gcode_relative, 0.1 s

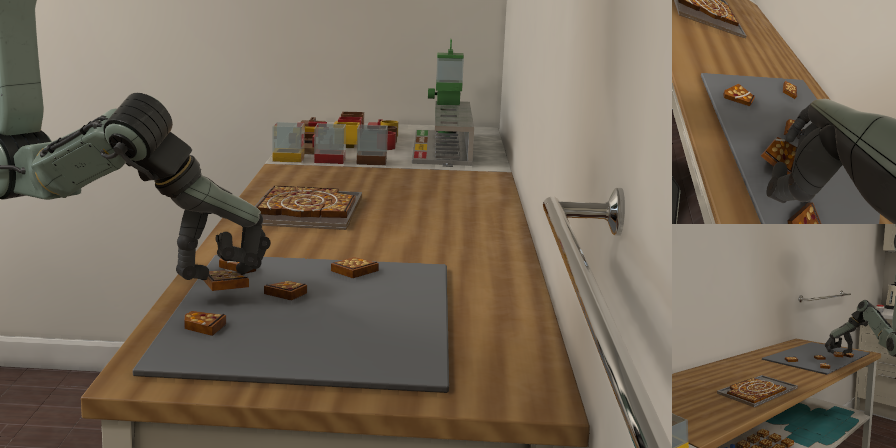R 391 -219 43, 0 0 -100, 95 32 0, 24, tips 22 26 129, 22 86 131, 8 52 81, -13 48 72. Base. Camera 331 -1643 513, 15 95 -26, 99 -15 1

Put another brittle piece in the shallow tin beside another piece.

G91 G1 X10.5 Y19.7 Z1.3 A-0.1 B0.0 C-1.1 S9.3
